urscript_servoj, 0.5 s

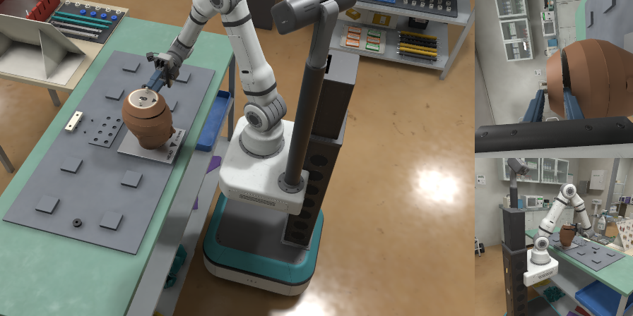R joints 25 20 132 73 96 -63, 433 60 230, 13 99 -4, -2 -3 -100, 30. Torso joints 415. Base. Camera -98 1051 1293, 14 -59 -79, -96 -26 3
servoj([0.4390, 0.3507, 2.3025, 1.2805, 1.6813, -1.0926])
rq_move(184)
set_torso([0.415])
set_base([0.000, 0.000, 0.0000])

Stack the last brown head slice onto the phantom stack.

servoj([0.5279, 0.3478, 2.2565, 1.2090, 1.7399, -1.0600])
rq_move(186)
